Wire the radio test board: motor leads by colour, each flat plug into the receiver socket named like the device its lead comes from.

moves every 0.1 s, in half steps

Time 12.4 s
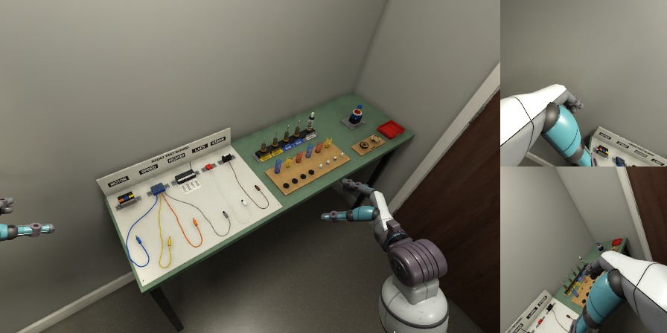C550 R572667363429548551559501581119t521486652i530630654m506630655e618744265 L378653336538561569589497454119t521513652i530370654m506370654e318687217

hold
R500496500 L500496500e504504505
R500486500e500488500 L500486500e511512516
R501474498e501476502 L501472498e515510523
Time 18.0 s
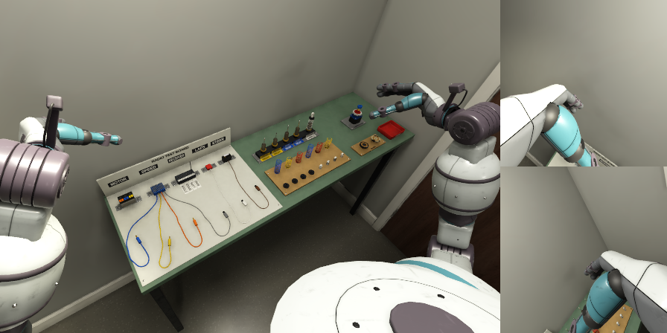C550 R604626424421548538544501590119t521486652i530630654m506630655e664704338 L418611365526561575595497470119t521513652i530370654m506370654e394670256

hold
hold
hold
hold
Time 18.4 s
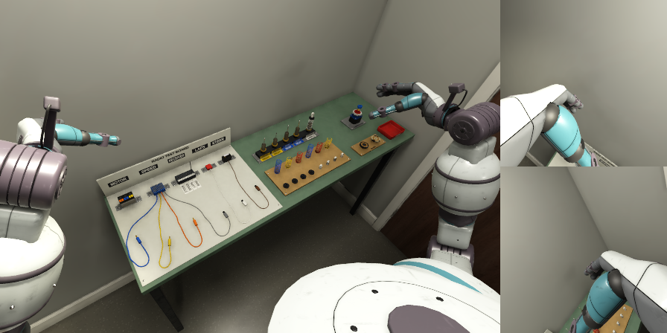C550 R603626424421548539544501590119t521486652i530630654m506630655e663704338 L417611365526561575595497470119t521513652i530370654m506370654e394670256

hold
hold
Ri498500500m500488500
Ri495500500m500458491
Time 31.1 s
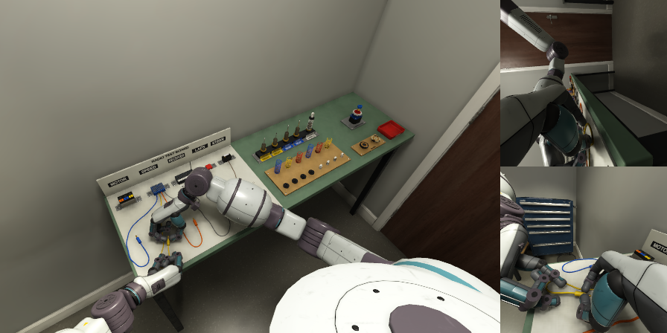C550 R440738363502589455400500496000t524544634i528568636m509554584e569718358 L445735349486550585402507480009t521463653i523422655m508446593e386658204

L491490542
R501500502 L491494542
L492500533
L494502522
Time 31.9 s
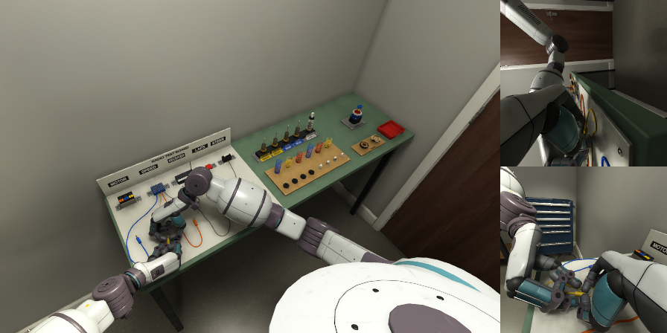C550 R440738364502589455400500496000t524545634i528568636m509554584e569717358 L443735357486550585402507480008t522463653i523422655m508446593e384657213

Rt502503498i500496497 Li500499499
Rt502504498i500495497m500501498 Lt500499500i501503499
Rm500501497 L500502500t500496500i501505500
Rt501503499i501497498 L502502499i500503500
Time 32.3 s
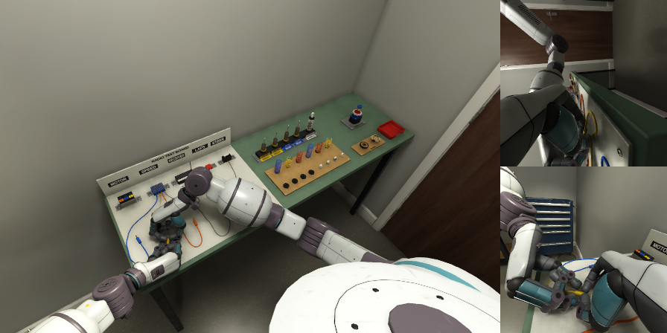C550 R440738364502589455400500496000t525545633i527568636m509555582e569717358 L443735357486550585402507480005t522461653i524425655m508446593e385657213

Rm501500500 Lt500496500i500504500
Rm500500502 Lt500496500i500505500
Li501504500
Lt500496500i500502500
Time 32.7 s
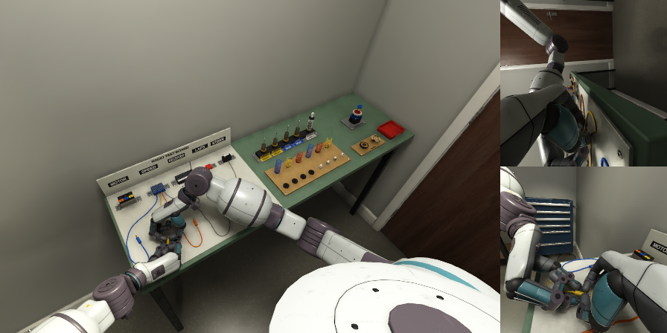C550 R440738364502589455400500496000t525545633i528568636m509555583e569717358 L443735357486550585402507480000t522457653i524427655m508446593e385657213

Lt500498500i500503499
Lt500494498i501508498m500500498
Lt501489497i502514496m500501496
Rt501502499i500496498m500499501 Lt501486496i503516495
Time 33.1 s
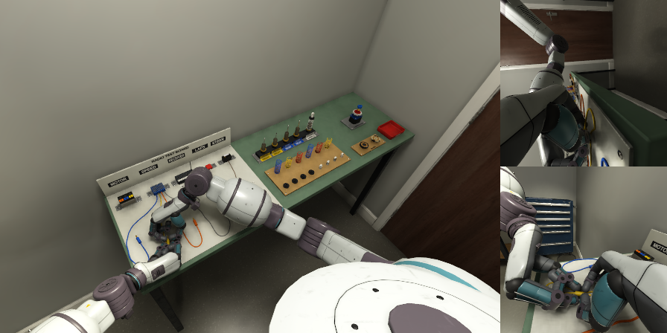C550 R440738364502589455400500496000t524545633i528569636m509555583e569717358 L443735357486550585402507480000t522455653i524429655m508446590e385657213

Lm500500496
Rt501503499m500499500 Li503516495m500500496
Rt501502499 Lt501488496m500500496
Rt501503499 Li502517494m500500496
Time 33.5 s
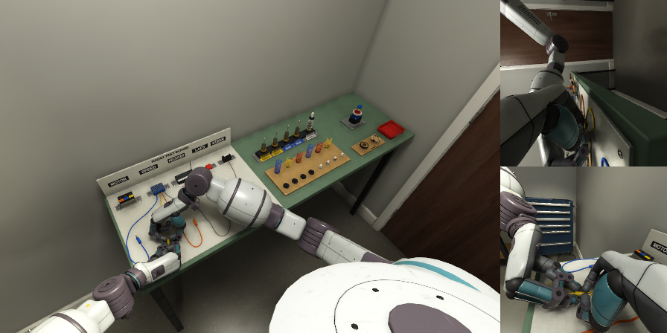C550 R440738364502589455400500496000t524545633i527569636m509554584e569717358 L443735357486550585402507480000t522454653i525429656m509446586e385657213

Rt501502499i501496498 Lt501487496m500500496
Rt500501500i500499500 Lm500500496
Rt500499500i500501500 Lm500500496
Lm500499497
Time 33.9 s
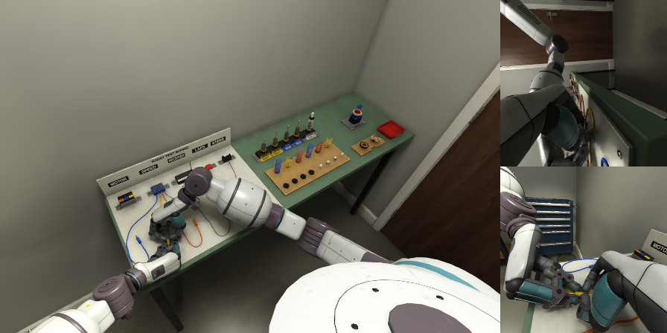C550 R440738364502589455400500496000t524545633i527570636m509554584e569717358 L443735357486550585402507480000t522454653i524429656m509446581e385657213

Rt500498500
Rt500497500i500501499 Lm500498498
Rt500495501i499504500
Rt500490501i499510499m500500503
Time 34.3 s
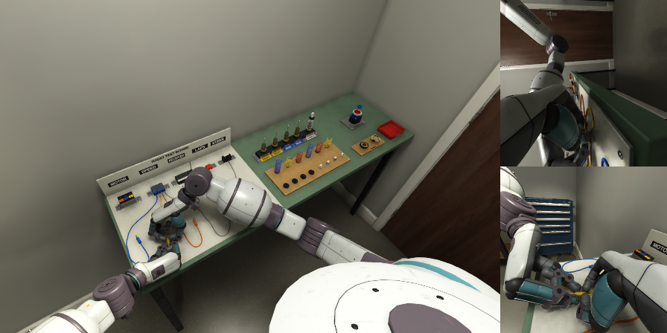C550 R440738364502589455400500497000t524544632i527572636m509554584e569717358 L443735357486550585402507480000t521453653i524429656m509444578e385657213

Rt500487502i499511500m500500506
Rt500486502i499506500m500500507
Rt500488501i500501500m500500506
Rt500489502 L494502502
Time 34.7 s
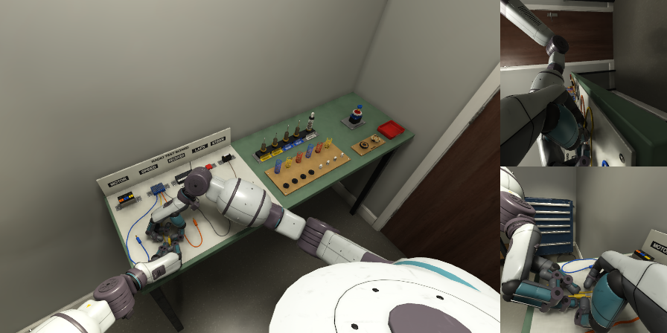C550 R439738364502589455400500497010t524537632i526580636m509554591e568717358 L444735357487550586402507480000t521451652i524426656m509444578e385657213

Rt500491501
hold
hold
Rm500500501
hold
Rt501493502
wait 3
Rt501493501
hold
hold
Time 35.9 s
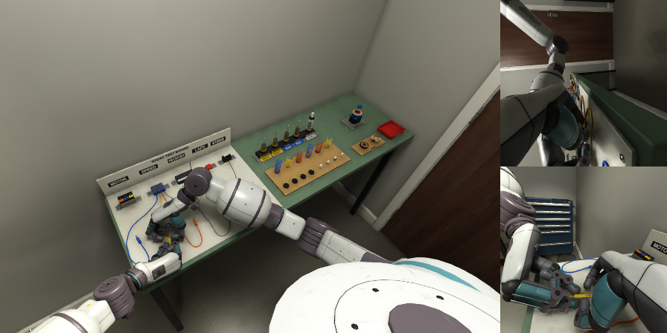C550 R439738364502589455400500497011t524535630i526579635m509554593e568717358 L444735357487550586402507481000t521451652i524426656m509444578e385657213

Rt501492501
Rt501491501
Rt501490502
Rt501491502
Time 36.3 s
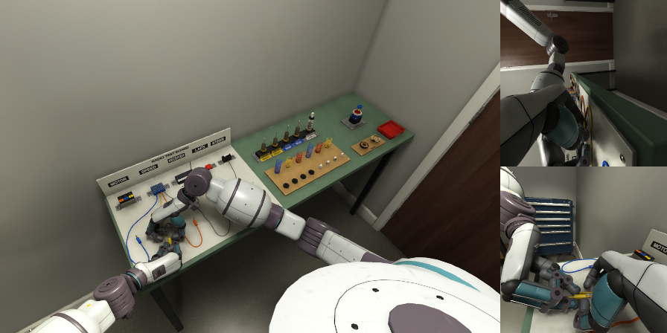C550 R439738364502589455400500497013t524533630i526579635m509554593e568717358 L444735357487550586402507481000t521450652i524425656m509444578e385657213

Lt502491497
hold
Rt502491502
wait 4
Li504521493
R504498501t501491502
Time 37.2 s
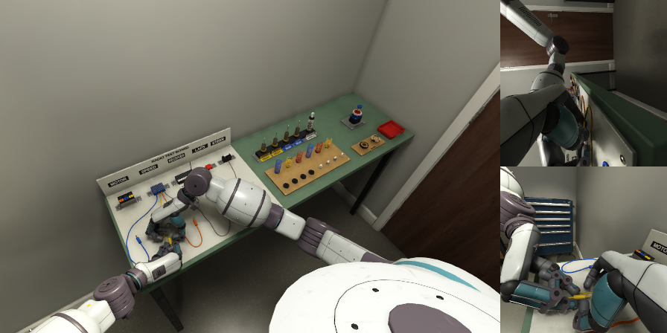C550 R439738364502589455400500497014t525532630i526579635m509554593e568717358 L444735357487550586402507481000t521450652i524425656m509444578e385657213

R502498508
R502496514 Lt502492497
R502496514t500499501
Rt499509501 Lt503488496
